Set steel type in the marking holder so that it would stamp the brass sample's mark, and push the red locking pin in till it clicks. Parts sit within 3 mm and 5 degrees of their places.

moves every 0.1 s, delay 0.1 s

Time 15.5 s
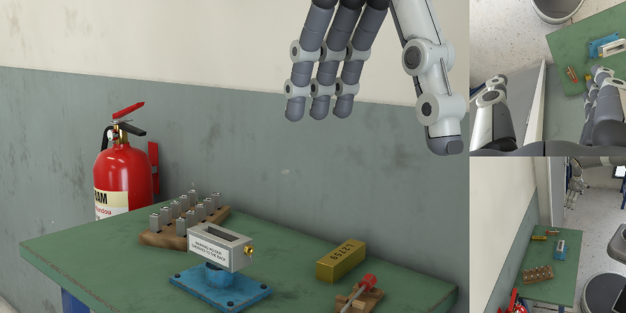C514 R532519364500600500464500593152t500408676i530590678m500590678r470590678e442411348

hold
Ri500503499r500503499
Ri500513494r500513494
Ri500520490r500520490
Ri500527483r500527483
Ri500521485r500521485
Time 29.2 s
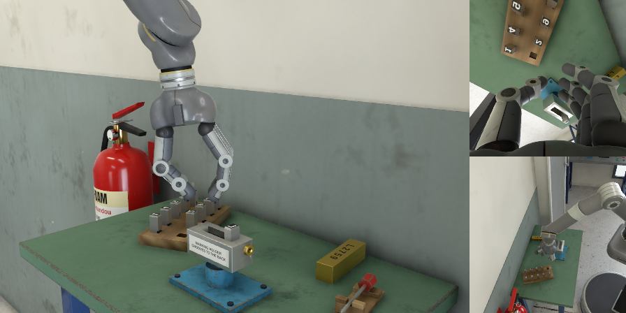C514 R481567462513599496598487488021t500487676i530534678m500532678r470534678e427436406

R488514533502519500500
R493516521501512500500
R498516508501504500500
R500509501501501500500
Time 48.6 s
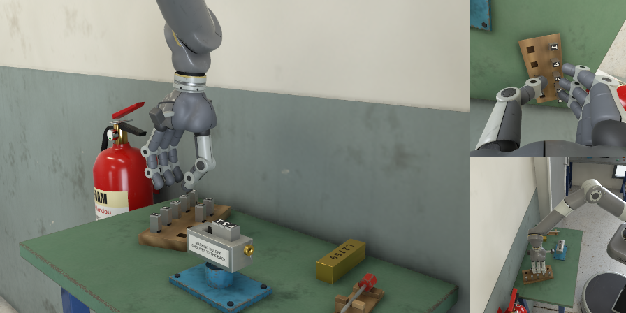C514 R474570484489599504411488544022t500487676i530534678m500533678r470534678e459446403

R497516510501491500500
R499510502501497500500
hold
R500500499
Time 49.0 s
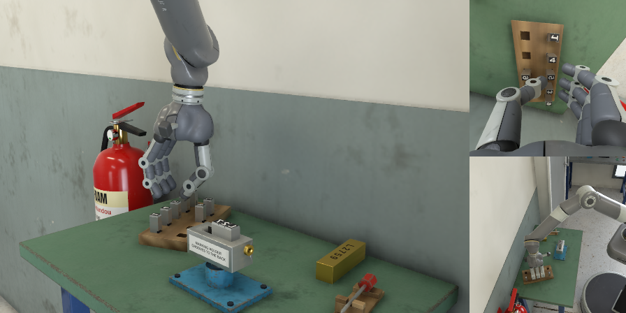C514 R473575487489599504407488536022t500487676i530534678m500533678r470534678e461450406

hold
hold
R501503500
R500507500
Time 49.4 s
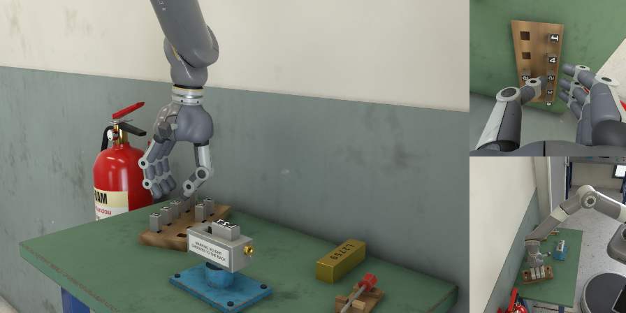C514 R473576487489599504407488536022t500487676i530534678m500533678r470534678e461450406

R500512500
R500514500
R500512500501500500500
R500508500
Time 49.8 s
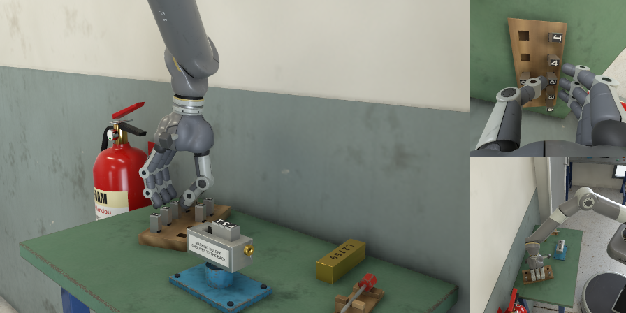C514 R473581487489599504407488536022t500487676i530534678m500533678r470534678e462453407

R500504499
hold
R500500500
hold
Rt500504498m500496500
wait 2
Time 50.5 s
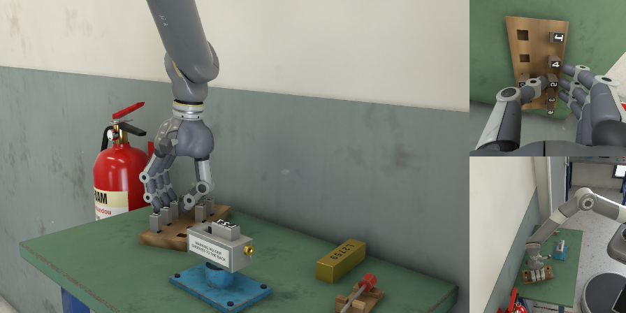C514 R473582487489599505407488536021t500488676i530534678m500532678r470534678e462454408

hold
Rt500503499m500498500
Rt500504498m500497500
Rt500505498m500496500
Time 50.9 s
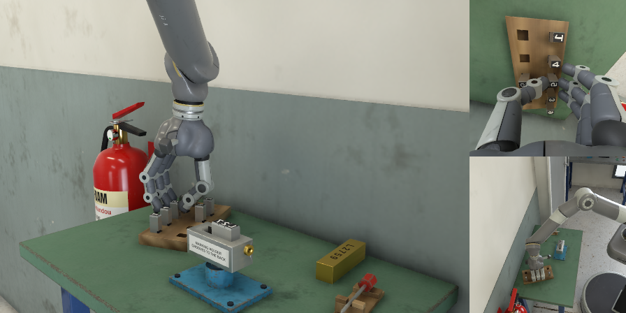C514 R473582487489599505407488536016t500490674i530534678m500530678r470534678e462454408

Rt500505497m500495499
Rm500494499
Rt500503499m500493498
hold
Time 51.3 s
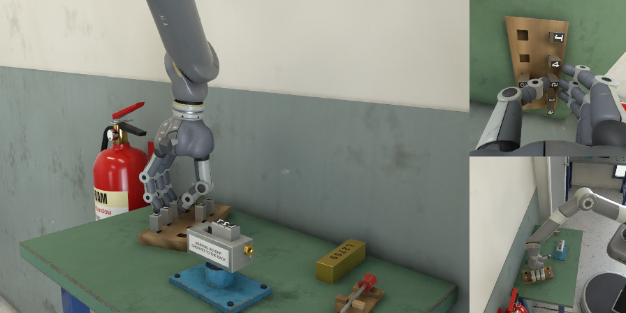C514 R473582487489599505407488536014t500493673i530534678m500530679r470534678e462454408

hold
R500486500
R501472497500502500500
R504463486500512500500
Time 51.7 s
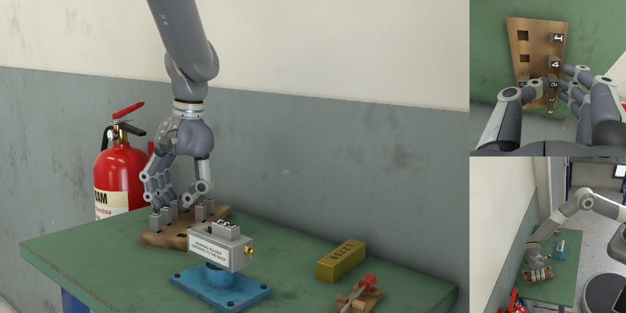C514 R473578487489599505408488536014t500492674i530534678m500529678r470534678e461450405

R507463473500524500500
R510471462501535500500
R511482454501542500500
R512488451500544499500
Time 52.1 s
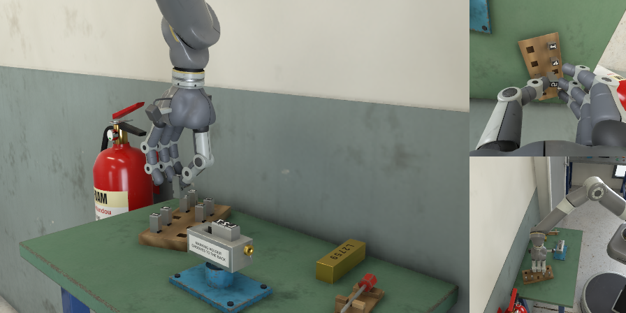C514 R477565474493599510431487571014t500492674i530534678m500529678r470534678e455433392

R513489451500545499500e473471475
R512489451500545499500
R512489451500545499500
R513490452499545499500
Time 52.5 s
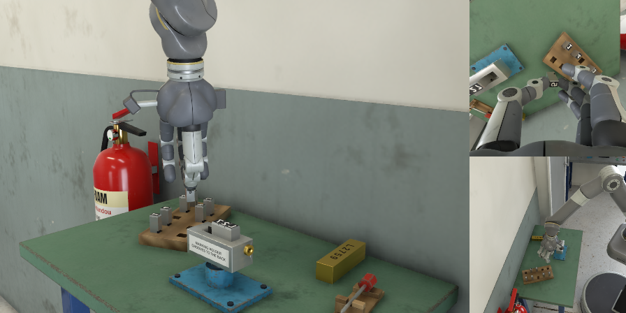C514 R482560455501599514484487598014t500492674i530534678m500529678r470534678e446423383

R512490453498545499500
R511491455498543499500
R511495460498538499500
R508504473499525499500
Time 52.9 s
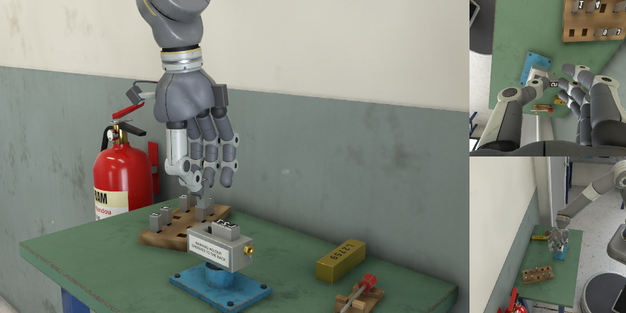C514 R487556431511599508557487581014t500492674i530534678m500529678r470534678e435416373

R504512488499511499500
R501510497498504499500
hold
R500500500
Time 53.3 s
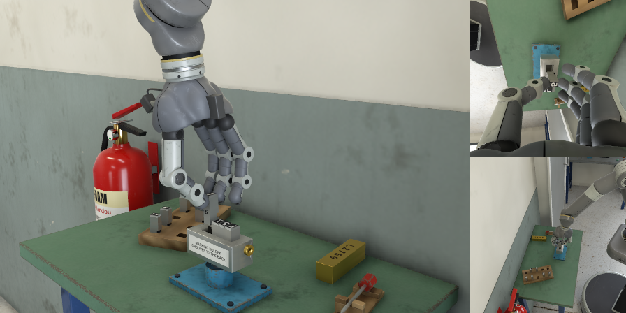C514 R489559426513599504570487570014t500492674i530534678m500529678r470534678e434416375

hold
hold
hold
hold
